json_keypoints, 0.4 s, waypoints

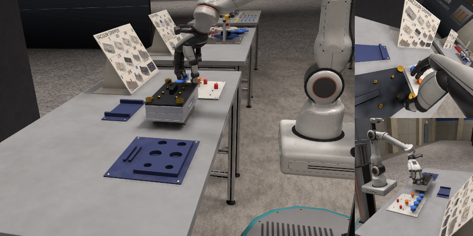R 545 -119 107, 0 -1 -100, 63 -77 0, 78, tips 17 12 177, 34 112 178, 9 112 178, -14 57 94, -30 56 85. Base. Camera 252 1203 468, 23 -90 -37, -97 -23 -4
{"arm": {"points": [545.5, -118.0, 226.6, 513.8, -80.8, 106.5, 576.2, -156.8, 106.7], "thumb": [17.1, 12.0, 176.7], "index": [33.7, 111.5, 178.0], "middle": [9.4, 111.7, 177.7], "ring": [-14.1, 57.1, 93.9], "little": [-30.4, 55.8, 84.8]}, "base": [0.0, 0.0, 0.000]}

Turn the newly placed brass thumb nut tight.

{"arm": {"points": [556.0, -151.0, 226.5, 525.2, -114.3, 106.5, 586.2, -188.5, 106.5], "thumb": [22.7, 18.6, 176.5], "index": [33.7, 114.5, 178.0], "middle": [9.4, 115.5, 177.7], "ring": [-14.1, 57.3, 93.9], "little": [-30.1, 55.8, 85.0]}, "base": [0.2, 0.0, 0.000]}
